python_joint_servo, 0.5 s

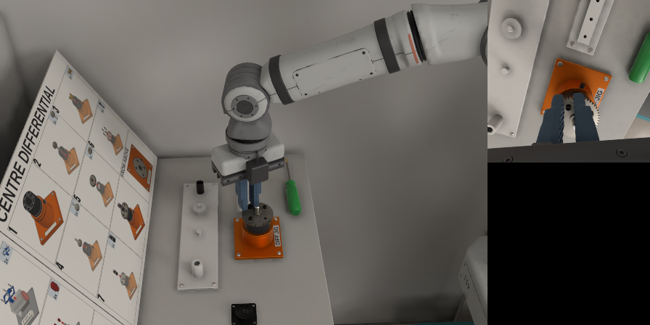R joints 6 22 92 0 66 59, 597 -53 78, 1 0 -100, -91 -42 -1, 10. Torso joints 250. Base. Camera 595 675 794, 1 -76 -65, -100 0 -2
arm.servo_j([0.101, 0.383, 1.603, 0.005, 1.150, 1.034])
arm.gripper.move(0.010)
torso.move(0.250)
base.move(0.000, 0.000, 0.000)

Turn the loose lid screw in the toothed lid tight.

arm.servo_j([0.086, 0.393, 1.590, 0.003, 1.156, -0.131])
